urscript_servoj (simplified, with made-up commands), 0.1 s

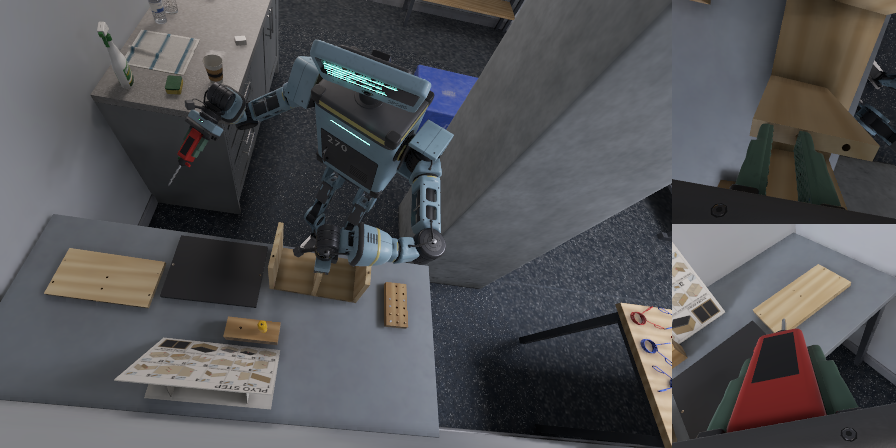R joints 40 42 9 128 41 -96 19, 491 -399 1157, 81 0 -58, -1 -100 0, 42. L joints 96 36 -81 95 85 -96 -3, 496 182 1023, 0 1 -100, -88 -48 0, 20. Torso joints 493. Base. Camera 888 329 2058, -47 -17 -87, -57 81 15
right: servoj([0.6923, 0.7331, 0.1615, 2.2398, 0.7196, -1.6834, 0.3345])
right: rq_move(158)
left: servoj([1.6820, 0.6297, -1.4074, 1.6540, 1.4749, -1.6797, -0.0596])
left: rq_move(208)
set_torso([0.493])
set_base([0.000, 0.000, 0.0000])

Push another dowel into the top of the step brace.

right: servoj([0.6963, 0.7357, 0.1662, 2.2455, 0.7240, -1.6880, 0.3368])
right: rq_move(181)
left: servoj([1.7074, 0.6306, -1.3908, 1.6707, 1.4901, -1.7108, -0.0438])
set_base([0.000, 0.000, 0.0001])
